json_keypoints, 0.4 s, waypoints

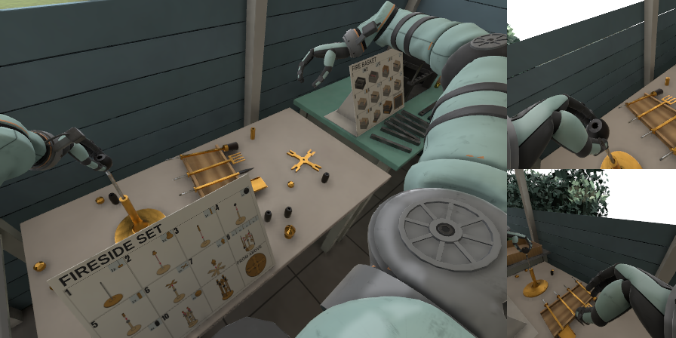R 458 -545 412, -11 63 -77, 99 17 0, 29, tips 12 18 104, 17 61 105, 3 60 105. L 583 -38 314, -6 -42 -91, -99 13 0, 29, tips 13 -18 105, 17 -59 105, 4 -58 105. Base. Head -39 44. Camera 96 -53 702, 51 -45 -73, -63 -78 5
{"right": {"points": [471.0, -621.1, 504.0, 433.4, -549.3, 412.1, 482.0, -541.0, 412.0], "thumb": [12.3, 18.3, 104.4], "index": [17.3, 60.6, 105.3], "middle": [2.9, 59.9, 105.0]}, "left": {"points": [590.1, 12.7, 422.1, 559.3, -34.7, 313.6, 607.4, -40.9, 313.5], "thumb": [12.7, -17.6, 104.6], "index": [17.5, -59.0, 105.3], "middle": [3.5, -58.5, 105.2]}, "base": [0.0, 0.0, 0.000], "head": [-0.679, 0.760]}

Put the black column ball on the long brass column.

{"right": {"points": [470.8, -620.9, 504.3, 433.1, -549.2, 412.4, 482.0, -540.8, 412.2], "thumb": [11.8, 17.7, 104.3], "index": [17.3, 60.5, 105.3], "middle": [2.9, 60.0, 105.0]}, "left": {"points": [588.7, 13.5, 413.5, 565.2, -35.0, 304.9, 598.8, -39.3, 304.8], "thumb": [13.8, -34.1, 100.6], "index": [17.2, -47.9, 102.4], "middle": [4.0, -53.2, 103.4]}, "base": [0.0, 0.2, 0.000]}
